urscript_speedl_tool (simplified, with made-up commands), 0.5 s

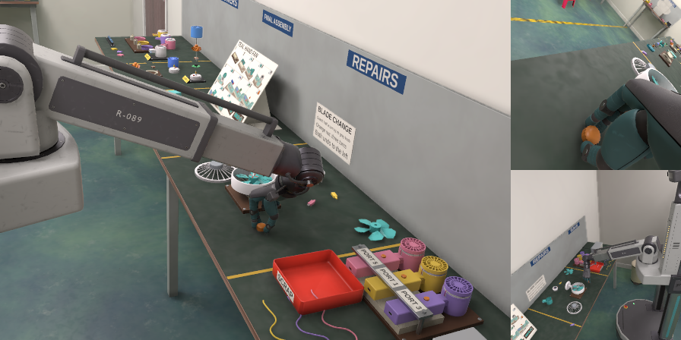R 63 695 1109, 0 100 -1, -68 1 74, 18, tips 15 30 122, 24 63 123, 6 64 123, -8 30 66, -17 31 59. Base. Camera 712, 3 44 90, 100 -7 0

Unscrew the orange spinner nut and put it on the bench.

speedl(in_tool([0.000, 0.000, 0.000, 0.00, 0.00, 0.00]), a=5)
rq_move(187)
set_thumb([0.000, -0.012, 0.001])
set_index([0.000, 0.010, 0.000])
set_middle([0.000, 0.010, 0.000])
set_ring([0.002, 0.000, -0.002])
set_little([-0.002, 0.000, -0.001])
set_base([0.000, 0.000, 0.000])
